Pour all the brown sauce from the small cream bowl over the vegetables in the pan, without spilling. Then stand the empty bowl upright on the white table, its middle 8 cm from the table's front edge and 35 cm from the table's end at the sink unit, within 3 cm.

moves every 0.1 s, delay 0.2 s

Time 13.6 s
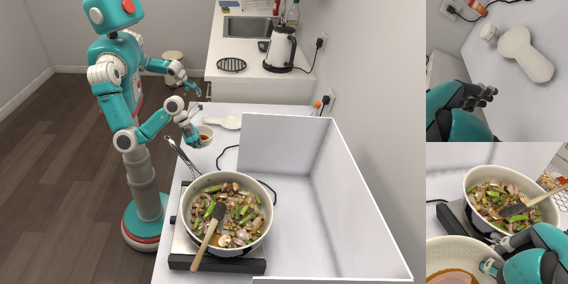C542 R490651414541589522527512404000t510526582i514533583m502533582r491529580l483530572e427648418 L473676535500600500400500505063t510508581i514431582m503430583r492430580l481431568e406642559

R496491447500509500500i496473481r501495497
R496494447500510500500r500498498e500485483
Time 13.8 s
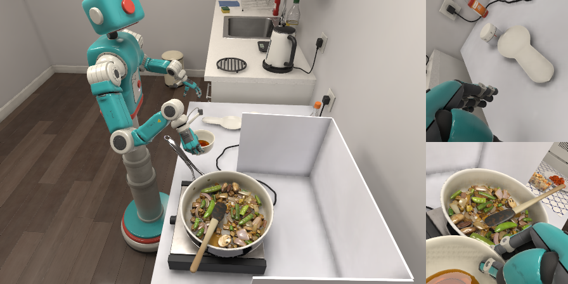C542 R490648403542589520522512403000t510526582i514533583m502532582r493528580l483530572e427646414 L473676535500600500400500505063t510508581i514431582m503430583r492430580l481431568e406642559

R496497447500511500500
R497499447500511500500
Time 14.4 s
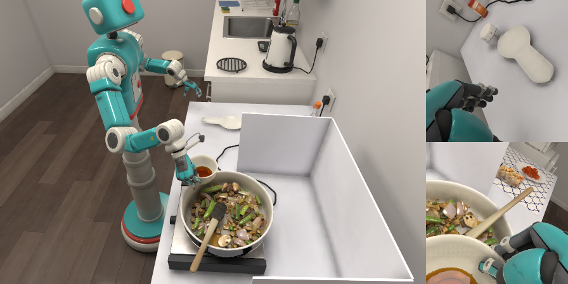C542 R489647369544589510500511401000t511526582i514533583m502532582r494528579l483530572e428637405 L473676535500600500400500505063t510508581i514431582m503430583r492430580l481431568e406642559

R508500463483503510500
R509500473483501510500r500499500
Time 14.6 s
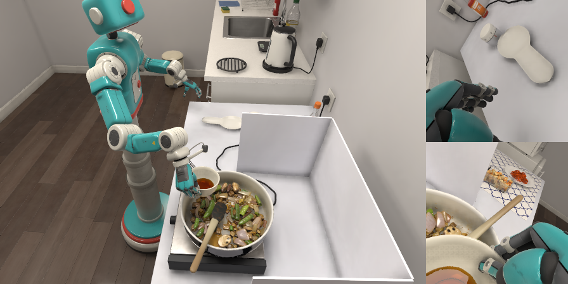C542 R490647360540592500495502400000t511526582i514533583m502532582r493528579l483530572e431633403 L473676535500600500400500505063t510508581i514431582m503430583r492430580l481431568e406642559

R509498487483499510500r500500501
R509497497482497510500
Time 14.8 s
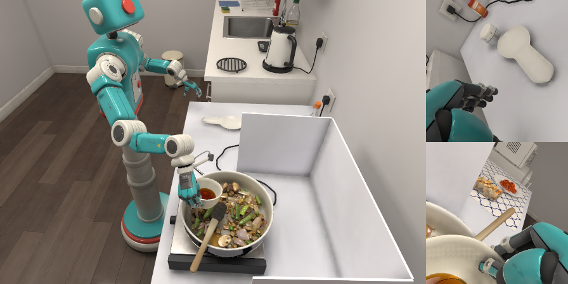C542 R492647352533594489494490401000t511526582i514533583m502532582r492528578l483530572e435628403 L473676535500600500400500505063t510508581i514431582m503430583r492430580l481431568e406642559

R509498501482496510500
R509499502483496510500
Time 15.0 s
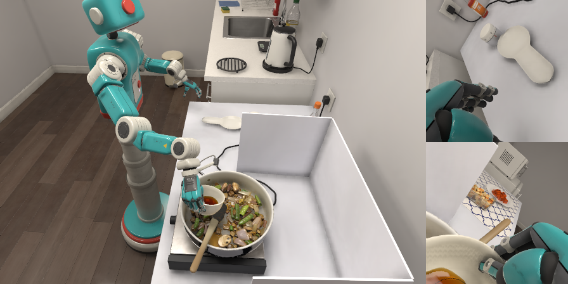C542 R494647349527594478496478403000t510526582i514533583m502532582r492528579l483530572e439625404 L473676535500600500400500505063t510508581i514431582m503430583r492430580l481431568e406642559

R509500502484497509500
R507500503487498507500
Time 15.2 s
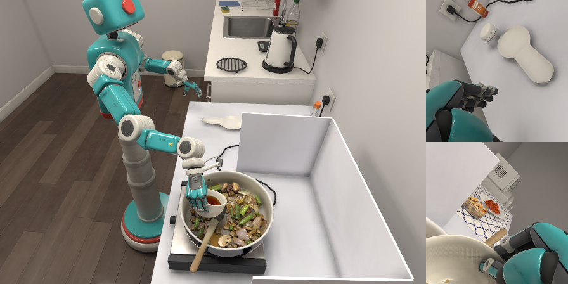C542 R496647349520592466501465406000t510526582i514533583m502532582r492529579l483530572e441625405 L473676535500600500400500505063t510508581i514431582m503430583r492430580l481431568e406642559

R504499504491498505500m502485488r500499500
R501499504494499503500
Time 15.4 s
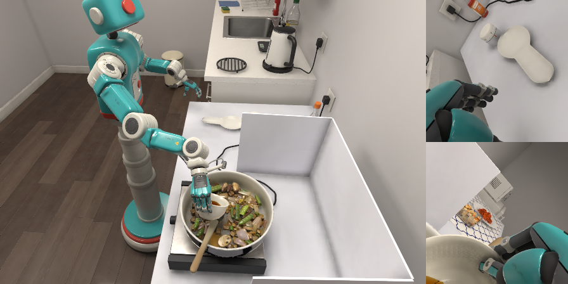C542 R498647349515589456505455411000t510526582i514533583m502532582r492529579l483530572e444624407 L473676535500600500400500505063t510508581i514431582m503430583r492430580l481431568e406642559

R500499504495499502500
R500498504495498502500
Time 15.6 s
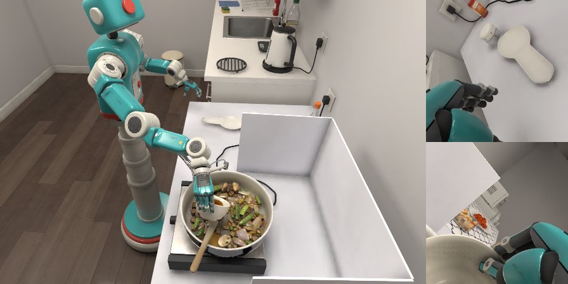C542 R499647349513586452508450414000t511526582i514533583m502532582r492528579l483530572e445624408 L473676535500600500400500505063t510508581i514431582m503430583r492430580l481431568e406642559

R500498504495498502500
R500497504495499503500
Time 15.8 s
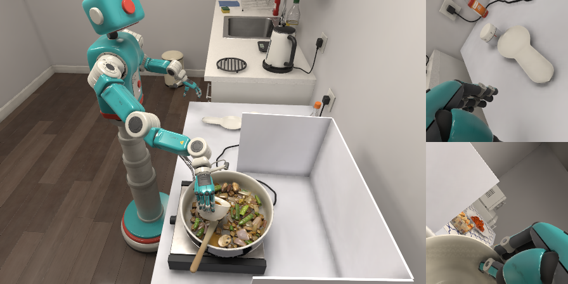C542 R499647349512585449509447415000t511526582i514533583m502532582r492528579l483530572e445625409 L473676535500600500400500505063t510508581i514431582m503430583r492430580l481431568e406642559

R501497504496499503500
R501497504496498502500
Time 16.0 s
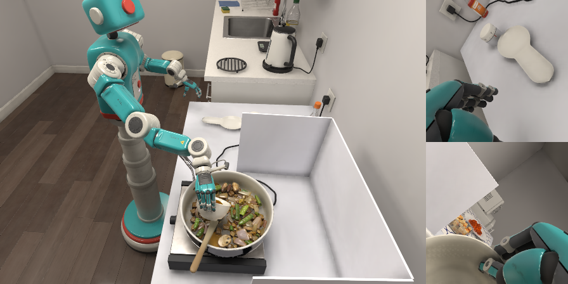C542 R500647350511583445511444418000t511526582i514533583m502532582r492528579l483530572e445625409 L473676535500600500400500505063t510508581i514431582m503430583r492430580l481431568e406642559

R500497504495498502500
R500496504495498502500
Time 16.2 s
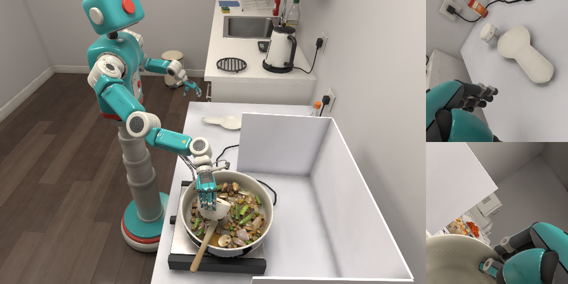C542 R500647350510582443513442419000t511526582i514533583m502532582r492528579l483530572e446625409 L473676535500600500400500505063t510508581i514431582m503430583r492430580l481431568e406642559

R500496504495498502500
R501497504495498502500
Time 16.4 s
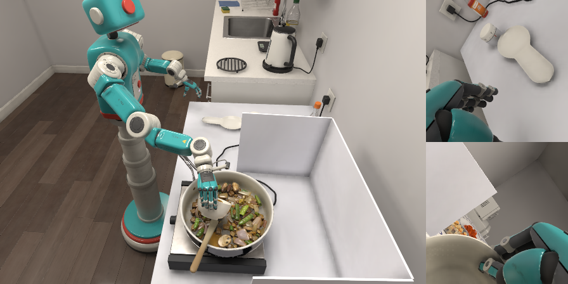C542 R501646351510580440515439422000t511526582i514533583m502532582r492528579l483530572e445626409 L473676535500600500400500505063t510508581i514431582m503430583r492430580l481431568e406642559

R501497504495498502500
R501497504495498502500
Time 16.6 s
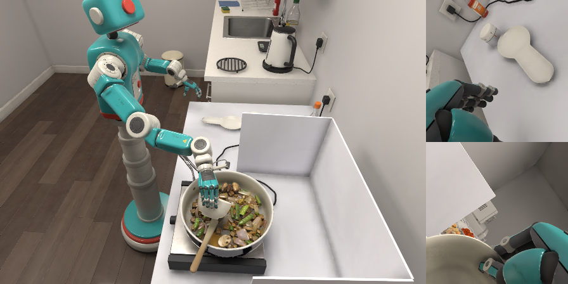C542 R501646351509577437518437424000t511526582i514533583m502532582r492528579l483530572e445626409 L473676535500600500400500505063t510508581i514431582m503430583r492430580l481431568e406642559

R500497504495498502500
R500497505496498502500
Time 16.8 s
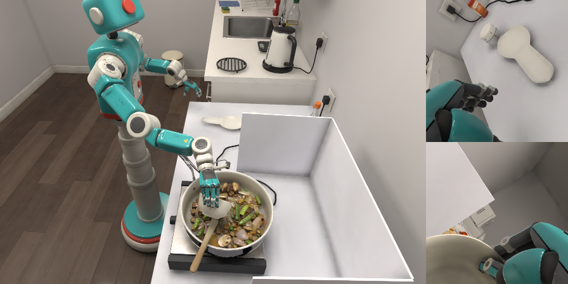C542 R502646352509575435520435427000t511526582i514533583m502532582r492528579l483530572e445626410 L473676535500600500400500505063t510508581i514431582m503430583r492430580l481431568e406642559

R500497505495498502500
R500497504495499502500
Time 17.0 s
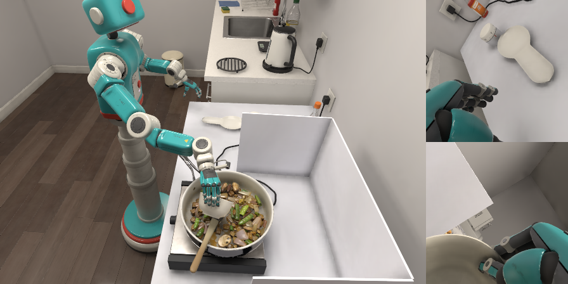C542 R502645352509573432522432430000t511526582i514533583m502532582r492528579l483530572e445627410 L473676535500600500400500505063t510508581i514431582m503430583r492430580l481431568e406642559

R500497504495499502500
R500497505495498502500
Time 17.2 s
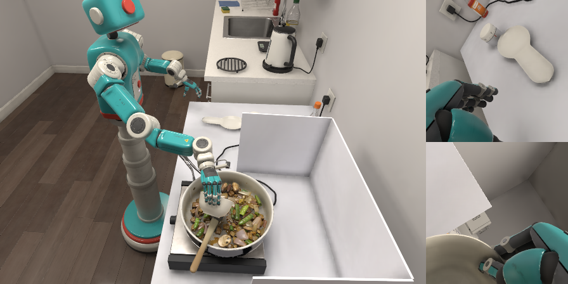C542 R503645353509571430524430432000t511526582i514533583m502532582r492528579l483530572e445627410 L473676535500600500400500505063t510508581i514431582m503430583r492430580l481431568e406642559

R500498505495498502500
R500497505495498502500
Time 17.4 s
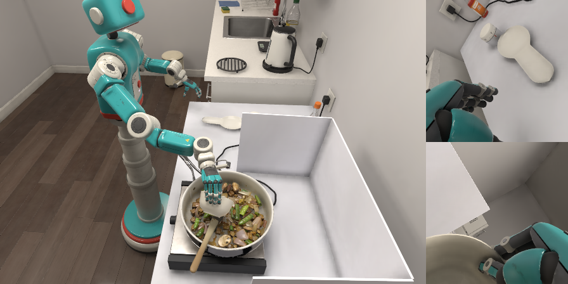C542 R503644353508568427525428435000t511526582i514533583m502532582r492528579l483530572e445627410 L473676535500600500400500505063t510508581i514431582m503430583r492430580l481431568e406642559

R501497505495498502500
R501497505495498502500
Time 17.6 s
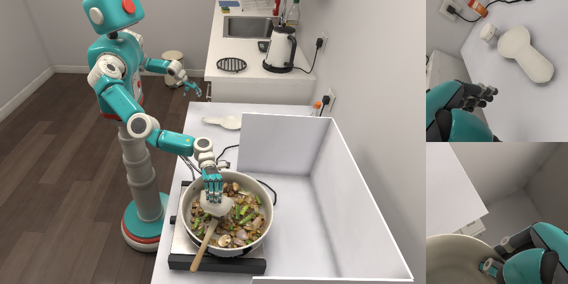C542 R504644354508566425527426438000t511526582i514533583m502532582r492528579l483530572e445628410 L473676535500600500400500505063t510508581i514431582m503430583r492430580l481431568e406642559

R500497505495498502500
R500496505495498501500
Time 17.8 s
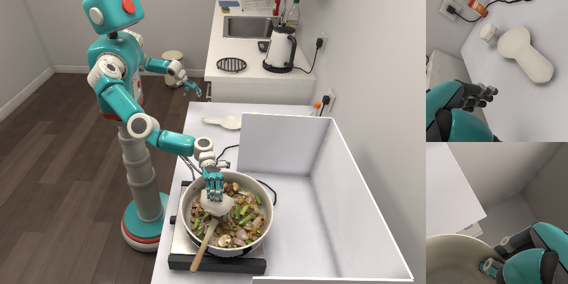C542 R504644355509563423529424441000t511526582i514533583m502532582r492528579l483530572e445628411 L473676535500600500400500505063t510508581i514431582m503430583r492430580l481431568e406642559

R500497504495498501500
R500497504495498502500
